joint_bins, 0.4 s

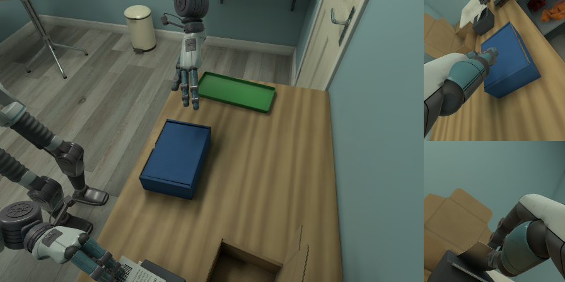R joints 54 68 -74 116 -52 -73 116, 687 -396 924, 83 -25 -50, 49 -10 87, 0, tips 22 51 152, 30 67 154, 6 67 154. L joints 113 57 -110 101 110 -38 -52, 707 210 946, 17 3 -98, -17 99 0, 35, tips 72 -128 92, 37 -177 120, 6 -190 126. Torso joints 496. Base. Camera 915 -472 1529, -14 61 -78, 97 22 0

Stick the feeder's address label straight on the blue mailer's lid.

138 124 133 153 144 121 100 0 128 128 128 128 128 128 128 128 128 128 128 128 128 128 128 128 76 128 128 128 128 128 128 128 128 128 128 128 128 128
